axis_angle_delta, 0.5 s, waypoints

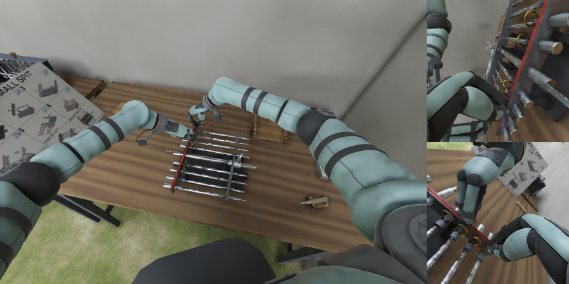R 595 -93 113, 0 0 -100, 50 87 0, 0, tips 13 35 104, 18 44 105, 4 45 106. L 550 -42 104, 34 -36 -87, 49 86 -16, 3, tips 13 -32 105, 18 -47 105, 3 -47 105. Base. Camera 108 -20 613, 60 -17 -78, -25 -97 2

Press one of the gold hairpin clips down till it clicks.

right position: 0.2 0.0 -0.5; rotation: 0.01 0.03 1.00 3.5; gripper: 0.1; thumb: 0.3 1.9 -0.9; index: -0.1 -1.1 -0.5; middle: 0.0 -0.8 -0.4
left position: 0.1 0.0 -0.4; rotation: 0.97 -0.11 -0.20 0.6; gripper: 0.5; thumb: 0.0 0.0 -0.1; index: 0.1 -0.5 0.1; middle: 0.0 0.0 0.1
